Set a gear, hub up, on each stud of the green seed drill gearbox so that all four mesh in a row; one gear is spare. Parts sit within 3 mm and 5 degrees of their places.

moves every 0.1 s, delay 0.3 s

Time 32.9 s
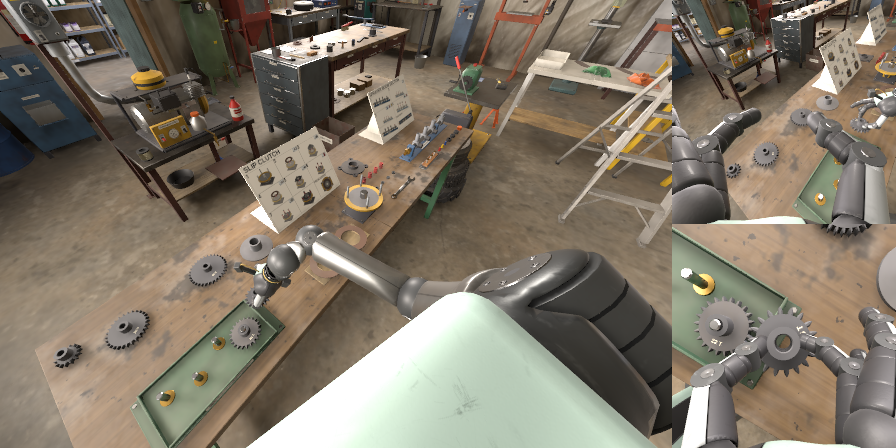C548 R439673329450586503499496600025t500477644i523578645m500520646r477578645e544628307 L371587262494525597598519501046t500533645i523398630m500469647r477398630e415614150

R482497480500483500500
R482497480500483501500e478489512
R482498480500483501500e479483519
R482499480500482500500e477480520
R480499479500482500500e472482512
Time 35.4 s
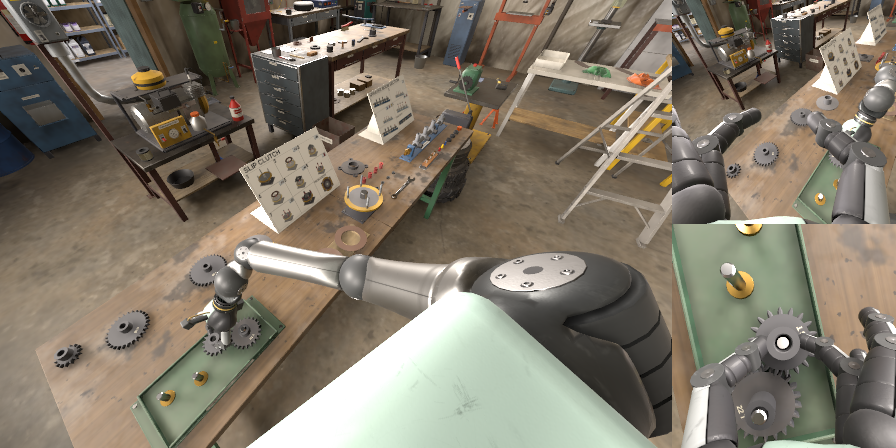C548 R414686302460586469432495573025t500477644i523578645m500519646r477578645e515617314 L371587262494525597598519501046t500533645i523398630m500469647r477398630e415614150

hold
hold
R501501500t500516494m500476490 L497513506498498499500
R501499500t500506499m500492498 L492528513496496498500
R502487501t500499500m500500501 L490537518494494497500
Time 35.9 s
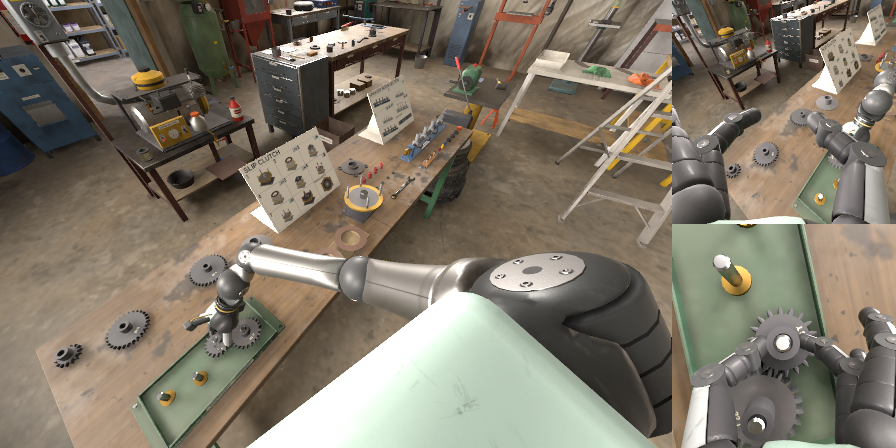C548 R413688302460586469432495573025t500477644i523578645m500519646r477578645e515618313 L371587263494525597598519501046t500533645i523398630m500469647r477398630e415614150

R502474503500501500500m500501500 L489541519493492496500
R506465511499505501500t500499499 L489542519492492495500
R512466521499510502500t500498500i500505498m500503500r500505498 L489543519491491495500
R515476528499514502500t500494500i500513493m500507500r500513493 L489542519491491496500
R516485530499517503500t500491500i500514492m500510500r500514492 L488542520491490495500
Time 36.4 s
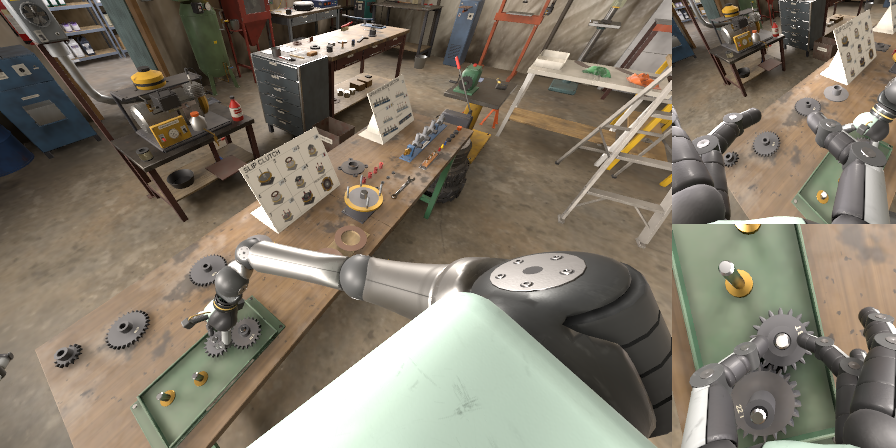C548 R414681303459586469433495574026t500476644i523578645m500520646r477578645e517617315 L366605270487535593599514509046t500533645i523398630m500469647r477398630e415617154

R515490529498517503500t500493500i500514492r500514492 L488542520490490495500
R514492529498517503500i500512491r500512491 L488543520490490495500
R513492529499517503500i500510492r500510492 L487542520490490495500
R515492528499517502500i500505496r500505496 L487543520490490495500
R515491530499518503500i500507494r500507494 L488542520490490495500
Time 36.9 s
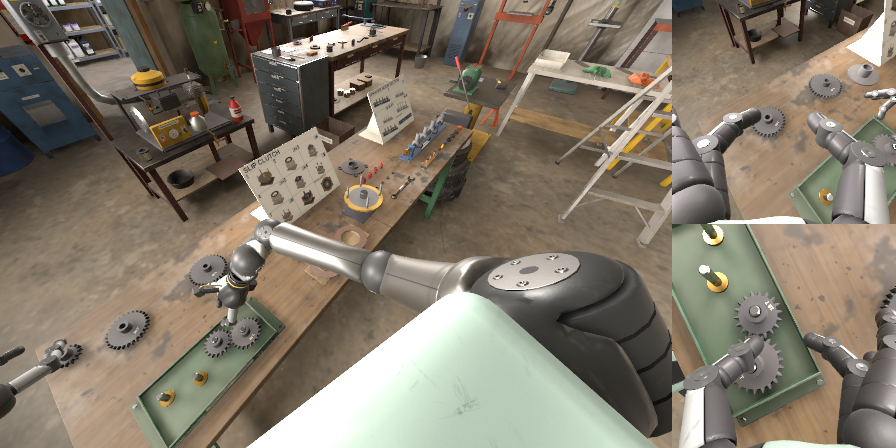C548 R421671319448583481457494590043t500469644i523594636m500530646r477594636e531620317 L358630281476552582597508523046t500533645i523398630m500469647r477398630e410622164

R516492531499517503500 L488542520490490495500
R515493529499514502500i500504497r500504497e516500504 L488542520490490495500
R512493525499512502500e512498505 L488542521491490495500
R507495515 L486541522491491495500
R503498504500502501500 L485540523491492495500
